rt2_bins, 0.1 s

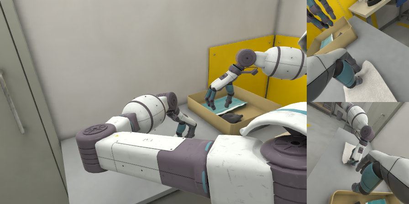R 685 -151 182, 0 1 -100, 35 94 1, 46, tips 22 25 153, 30 91 155, 6 91 155. L 713 40 23, 0 15 -99, 0 99 15, 7, tips 21 -40 154, 29 -70 155, 6 -65 155. Base. Camera -85 524 704, 83 -35 -44, -42 -90 -8

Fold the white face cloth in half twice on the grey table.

0 128 128 128 128 128 128 157 128 128 128 128 128 128 128 128 128 128 128 133 128 128 128 255 128 128 128 128 130 128 128 128 128 128 128 128
